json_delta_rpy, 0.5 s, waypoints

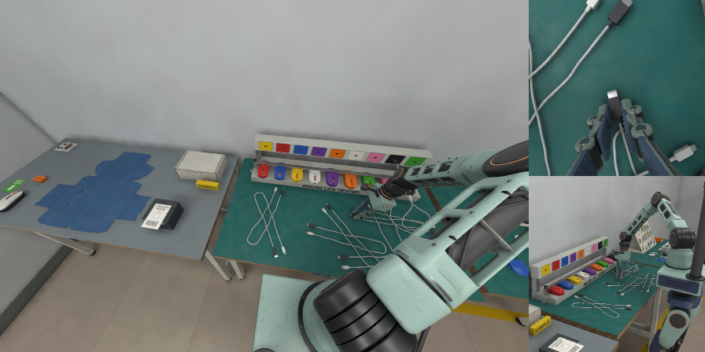R 460 -233 23, 0 22 -98, 100 1 0, 15. Base. Camera -4 147 771, 64 9 -76, 14 -99 0

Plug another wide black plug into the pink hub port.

{"arm": {"position": {"x": 10.3, "y": -4.0, "z": 55.3}, "rotation": {"roll": -0.2, "pitch": -0.2, "yaw": -7.7}, "grip": 0.00}, "base": {"forward": 0.1, "left": 0.0, "turn_left": 0.0}}
